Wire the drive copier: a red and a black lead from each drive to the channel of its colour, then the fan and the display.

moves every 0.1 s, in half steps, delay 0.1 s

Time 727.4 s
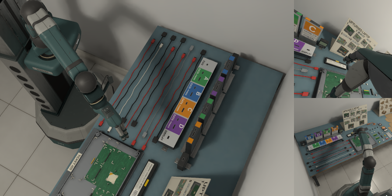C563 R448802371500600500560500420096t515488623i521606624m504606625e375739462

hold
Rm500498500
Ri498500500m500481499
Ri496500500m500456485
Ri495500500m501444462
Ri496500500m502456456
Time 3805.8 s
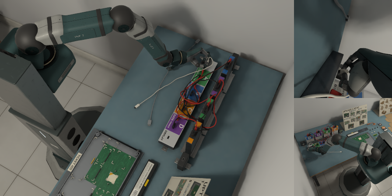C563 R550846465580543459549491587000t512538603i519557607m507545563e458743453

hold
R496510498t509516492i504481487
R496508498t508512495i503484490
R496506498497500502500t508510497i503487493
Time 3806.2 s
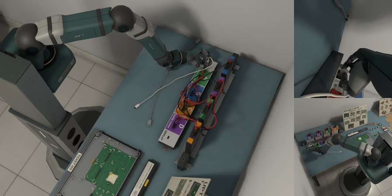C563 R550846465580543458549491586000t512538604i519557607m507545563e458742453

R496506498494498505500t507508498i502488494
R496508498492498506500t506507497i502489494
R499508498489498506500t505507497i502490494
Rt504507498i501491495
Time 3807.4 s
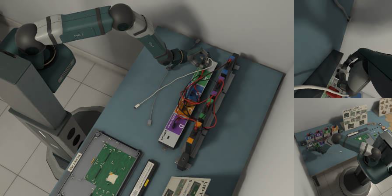C563 R549845464580543457548498588000t515536605i520557608m507545563e458740453

R497498500
R499496498
R500494500
R500494500i500494497
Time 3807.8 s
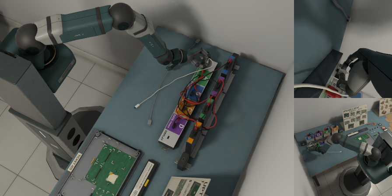C563 R549845464579543457548499588001t516535606i520556608m507545563e458739453

Rt502503499i500496498
Rt501503499m500500501
Ri500497498m500499502
R500498500
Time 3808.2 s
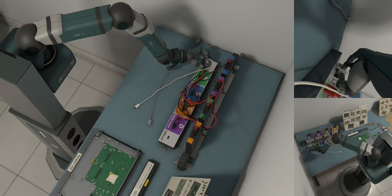C563 R549844464580543457548499588001t517534607i519556608m507545563e458738453

R498484504m500499502
R493470508499498498500
R476464518499496498500
R455466529500494497500
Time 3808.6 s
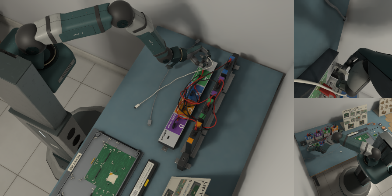C563 R548840465580542458547499588001t517534607i519557608m507544565e457733454

R433468538500492497500t500504498i501496498
R426472538500490500500t500505498i501495498
R449484526t500506497i501495497m500501499
Ri501494497m500501498
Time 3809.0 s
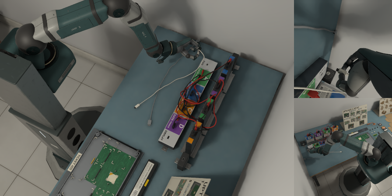C563 R535833473583542463541498591001t516534607i519556608m507544565e454724458

R500500500i501495497
Rt501503498i500496498
Rt501503499m500500501
B499500500
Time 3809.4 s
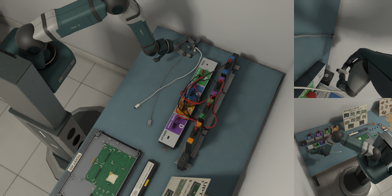C563 R534833474583542463541498591001t516534606i519556608m507545564e454724458

Rm500499502 B492500500
B482500500
B478500500
B485500500
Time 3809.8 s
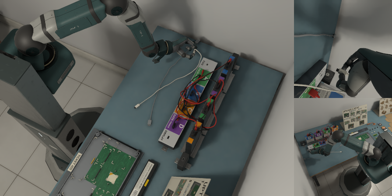C563 R532833469583542463541498591001t516534607i519556608m507544565e452724453

hold
hold
hold
hold
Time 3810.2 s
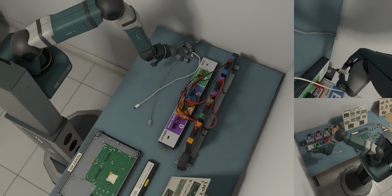C563 R531833468583542463541498591001t516534607i519556608m507544565e451724452

hold
hold
hold
hold
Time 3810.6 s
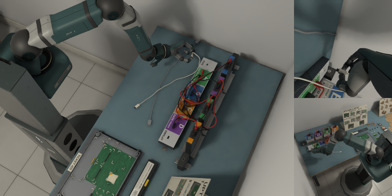C563 R531833467583542463541498591001t516534607i519556608m507544565e451724452

hold
R526506518500498500500
R553512530
R567516512499500498500t501505498
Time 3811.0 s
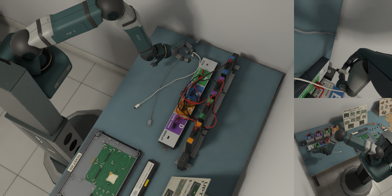C563 R534834470583542464540498591001t516534607i519556608m507544565e451727453

R565520483499506498500i501496498
R557524472500506500500t500506497i501495498m500501499
R544528475501506502500t500507497m500501498
R524530485i501494497
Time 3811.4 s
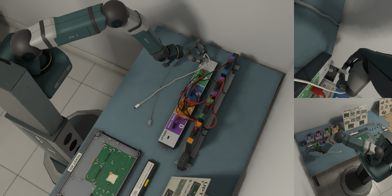C563 R547839466582541461543498590001t515534606i519556608m507544565e454736450

R508528494t501507496i501493496
R500518500t501506497i501494496m500500499
Rt502504498i501496498
Rt502503499m500500501
